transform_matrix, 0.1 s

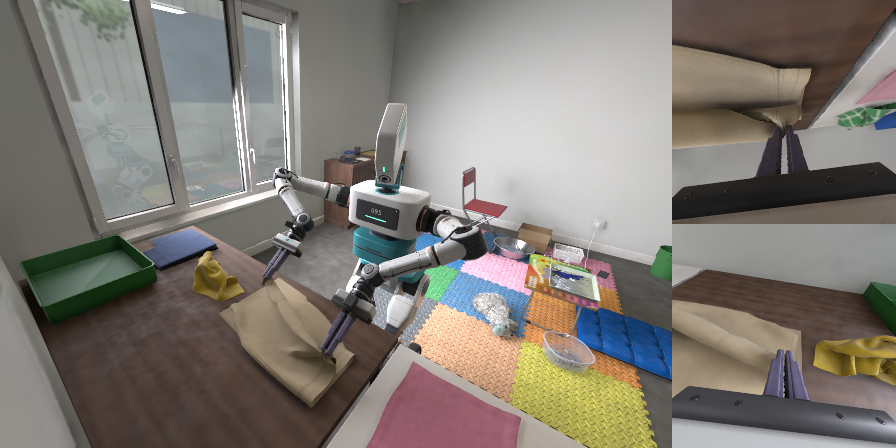R 575 -203 857, 81 0 -58, 0 -100 0, 3. L 672 174 834, 87 0 -50, 0 100 0, 9. Base. Camera 1122 527 1478, -73 -55 -41, -61 79 3
right matrix: 0.580 0.004 0.814 0.575 0.003 -1.000 0.003 -0.203 0.814 0.001 -0.580 0.857; gripper: 0.003
left matrix: -0.498 -0.004 0.867 0.672 -0.005 1.000 0.002 0.174 -0.867 -0.003 -0.498 0.834; gripper: 0.009
base: 0.000 0.000 0.000

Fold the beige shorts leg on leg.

right matrix: 0.582 0.004 0.813 0.559 0.004 -1.000 0.002 -0.204 0.813 0.002 -0.582 0.842; gripper: 0.000
left matrix: -0.499 -0.005 0.867 0.663 -0.005 1.000 0.003 0.175 -0.867 -0.002 -0.499 0.827; gripper: 0.005
